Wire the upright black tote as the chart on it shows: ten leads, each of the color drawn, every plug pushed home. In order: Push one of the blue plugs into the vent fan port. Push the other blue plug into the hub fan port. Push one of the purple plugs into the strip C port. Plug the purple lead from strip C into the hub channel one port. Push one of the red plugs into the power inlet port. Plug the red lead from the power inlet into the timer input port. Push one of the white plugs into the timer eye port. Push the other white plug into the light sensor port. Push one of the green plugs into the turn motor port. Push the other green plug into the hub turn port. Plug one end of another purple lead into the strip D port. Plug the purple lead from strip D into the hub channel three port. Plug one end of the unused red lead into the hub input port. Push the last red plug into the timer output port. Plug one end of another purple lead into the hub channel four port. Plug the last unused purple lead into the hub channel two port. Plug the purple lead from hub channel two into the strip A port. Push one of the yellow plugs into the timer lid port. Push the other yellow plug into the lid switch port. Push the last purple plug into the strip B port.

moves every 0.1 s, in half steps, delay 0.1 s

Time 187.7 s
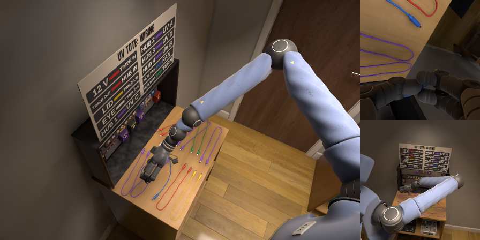C552 R475753363445568452510448415000t500490658i515503659m485507660e607636442

R483498506538458552500e525550510
R485500508540460554500e523536509
R485498508542462553500e527550508
R483500506544464553500e525554508
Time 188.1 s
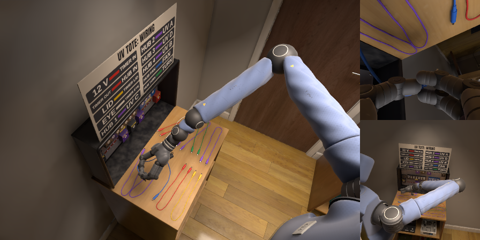C552 R471753365436559451551485415000t500490658i515503659m485507660e611642443

R484500508547468554500e514538505
R482496509547470554500
R484502504548470552500
R483498506550472553500
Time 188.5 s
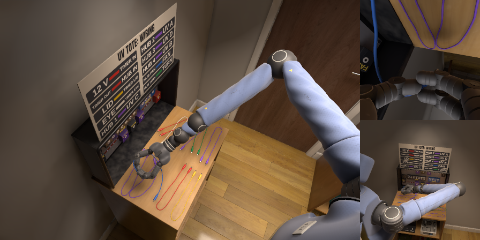C552 R467753368427549452567535434000t500490658i515503659m485507660e613650444

R483500506552476553500e513552501
R483500506554478552500e521568501
R481500507556480550500e518566500
R480500503555484548500e499544496
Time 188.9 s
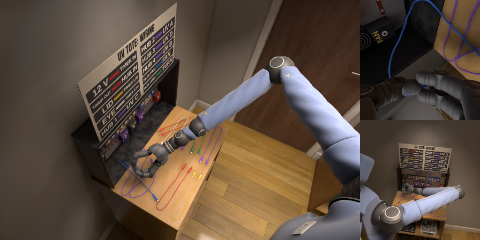C552 R463753370420537454554578469000t500490658i515503659m485507660e615658444

R482500500545488540500e491526496
R485498500534492531500
R490500500531494525500e499530496
R490500500529494526500e512544497
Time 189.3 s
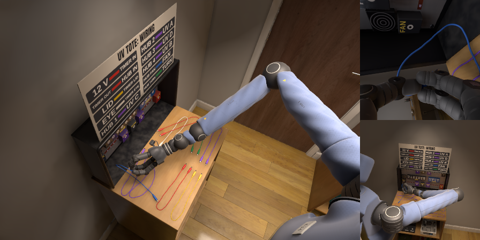C552 R459753371414528457529595504000t500490658i515503659m485507660e614664443

R490500500529494524500e507540496
R487500499531496523500
R485500498531496523500
R487502497531496523500
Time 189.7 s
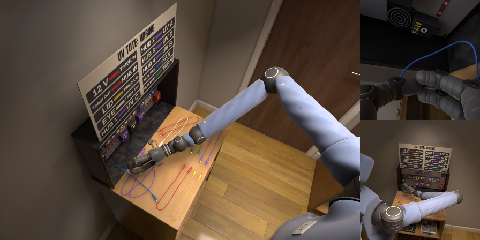C552 R457753372412523458514596524000t500490658i515503659m485507660e614670443

R487498499531498523500
R485498500532498523500
R485500498532498523500
R485502498532500523500e477516491
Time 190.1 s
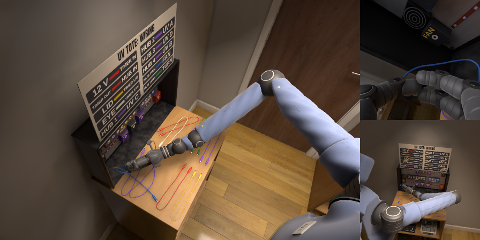C552 R453753372409517461495587549000t500490658i515503659m485507660e611673441

R484502496530500521500e473514490
R480500495530500521500
R481502497532500521500
R477504498532502521500
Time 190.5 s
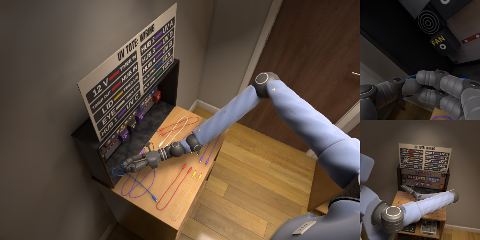C552 R450754372407511464482572567000t500490658i515503659m485507660e606675440

R453506493522502515500
R429510489512500507500
R431510488
R451508494e458514480
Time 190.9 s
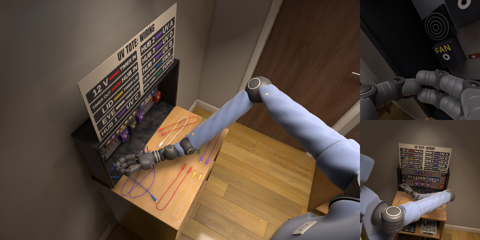C552 R442755372406507465475557578000t500490658i515503659m485507660e596680436

R477500498500502500500
R493496496
hold
hold
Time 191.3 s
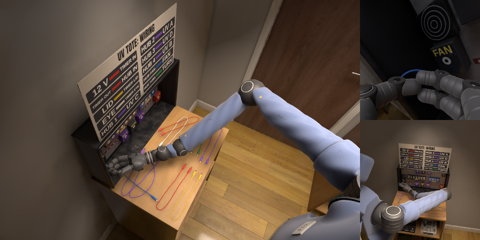C552 R433757371406506465475556579000t500490658i515503659m485507660e591681433

hold
R496498501
R493496504498502499500
R491496504496502499500
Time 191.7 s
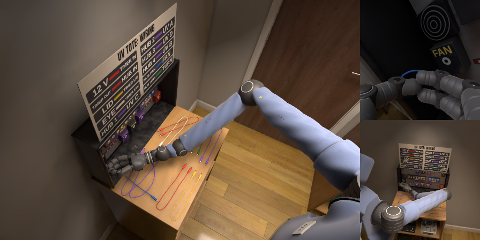C552 R433757371406507466475557579000t500490658i515503659m485507660e591681433

R493496504496500499500
R493498504
R492498502
R494498500
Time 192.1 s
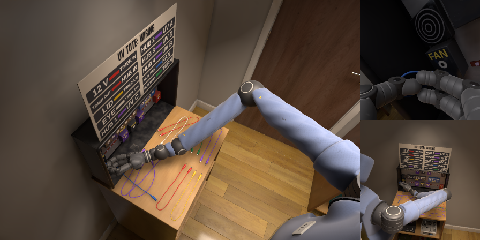C552 R431757373406506466476559577000t500490658i515503659m485507660e590682433

R494498500
R494498501
R492498502
R492498500
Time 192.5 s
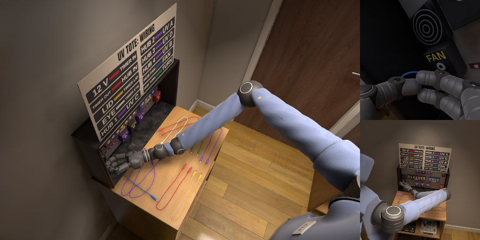C552 R429757373406506466476559577000t500490658i515503659m485507660e590682432

R494498500
R494498500
R492496502
R492496502
